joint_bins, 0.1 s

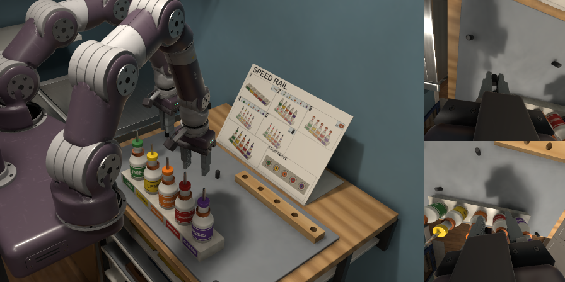R joints -22 27 34 96 0 19 0, 420 -46 1030, 8 3 -100, 38 -93 0, 47. L joints 6 51 23 76 0 30 1, 516 235 971, 1 0 -100, 10 -99 0, 14. Torso joints 875. Base. Camera -188 -831 1806, 53 63 -57, 78 -62 4

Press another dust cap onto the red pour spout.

127 145 123 110 128 134 129 87 125 112 133 144 129 124 127 0 128 128 128 128
